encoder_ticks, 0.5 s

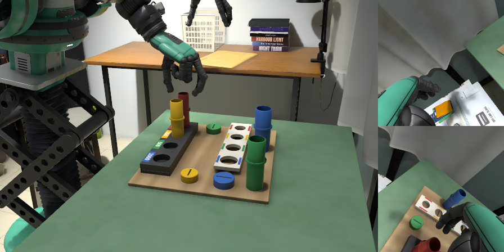R joints -40 133 42 124 64 -52 88, 504 -160 129, -1 2 -100, 100 -5 -1, 49, tips 15 15 125, 23 79 126, 6 78 126, -10 40 64, -22 40 57. L joints 97 56 -70 123 64 -89 63, 495 153 240, 0 0 -100, -100 0 0, 96, tips 15 12 123, 21 -106 124, 4 -106 125, -13 -107 122, -28 -104 102. Torso joints 209. Camera 736 -928 378, -25 88 -40, 96 26 -3
1596,3563,2523,3455,2771,1451,3047,49,15,15,125,23,79,126,6,78,126,-10,40,64,-22,40,57,3147,2689,1249,3449,2782,1030,2767,96,15,12,123,21,-106,124,4,-106,125,-13,-107,122,-28,-104,102,209

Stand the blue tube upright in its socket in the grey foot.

1551,3609,2566,3226,2935,1530,2778,55,15,12,125,23,82,126,6,82,126,-10,40,66,-22,40,59,3148,2690,1250,3451,2782,1029,2767,96,15,12,123,21,-106,124,4,-106,125,-13,-107,122,-28,-104,102,209
